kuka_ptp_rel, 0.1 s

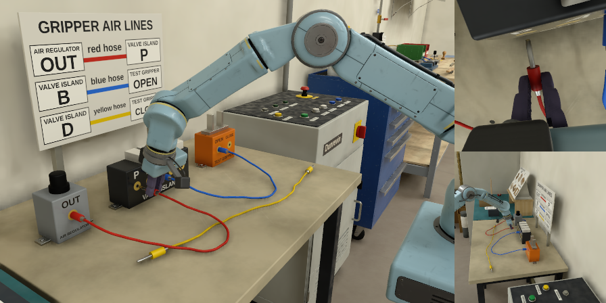R joints -27 55 1 70 -26 46 25, 687 297 58, 31 0 -95, 0 -100 0, 13. Torso joints 530. Base. Camera 83 876 436, 53 -78 -33, -82 -57 1

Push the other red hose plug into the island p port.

PTP_REL {A1 0.27, A2 0.58, A3 0.12, A4 -1.40, A5 -0.11, A6 0.90, A7 -0.72}
GRIP(0.0)
